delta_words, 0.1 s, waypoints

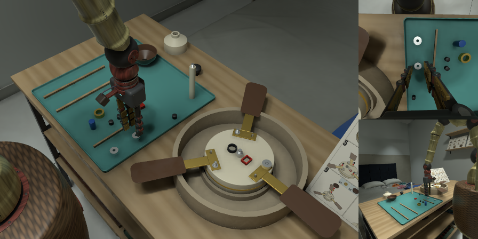R -144 807 704, 0 100 0, -71 0 70, 35. Base. Camera 868, -1 74 67, 100 1 0

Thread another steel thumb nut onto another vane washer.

R down 7 near 1 tipaway 0 B500500500
